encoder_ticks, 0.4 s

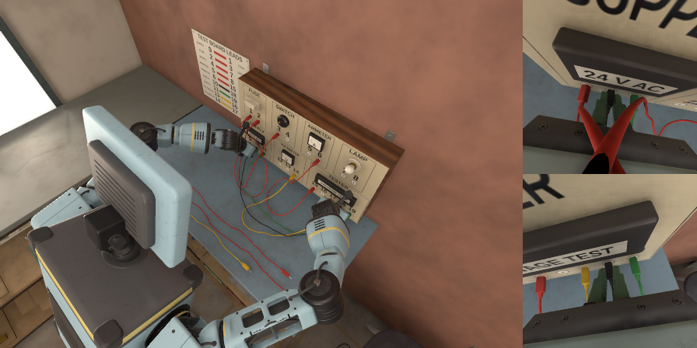R joints 127 32 -123 75 -106 41 -123, 725 -261 104, 64 0 -77, 0 -100 0, 12. L joints 119 27 -109 72 66 -50 59, 732 193 104, 64 -1 -76, -2 -100 0, 12. Torso joints 435. Base. Camera 114 -419 1099, 44 40 -81, 68 -74 0
3493,2413,649,2899,844,2515,646,12,3403,2354,807,2867,2797,1484,2715,12,435,0,0,2048

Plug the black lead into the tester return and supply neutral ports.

3500,2424,647,2926,808,2510,683,25,3407,2371,807,2904,2756,1484,2754,25,435,1,0,2048
